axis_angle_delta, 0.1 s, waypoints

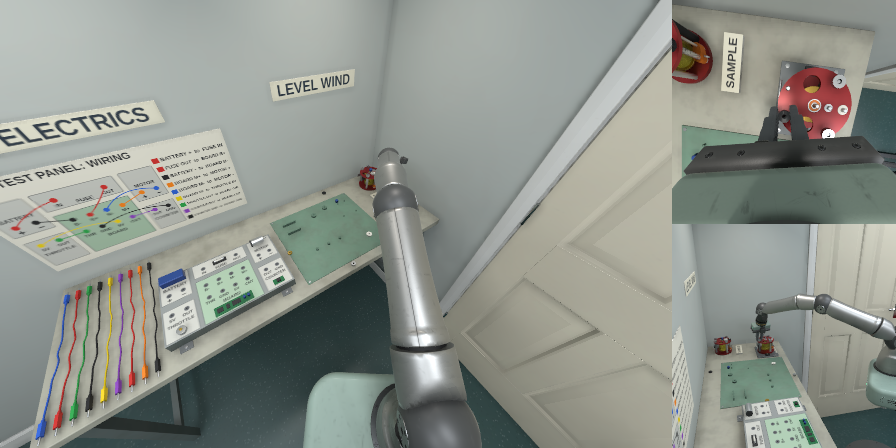R 803 -56 103, 25 -23 -94, -67 -75 0, 15. Head 2 45. Camera 14 153 719, 70 3 -71, 4 -100 0

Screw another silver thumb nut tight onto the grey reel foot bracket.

position: 0.1 0.1 0.1; rotation: 0.00 -0.01 -1.00 24.5; gripper: 0.0
head: -0.3 -0.2
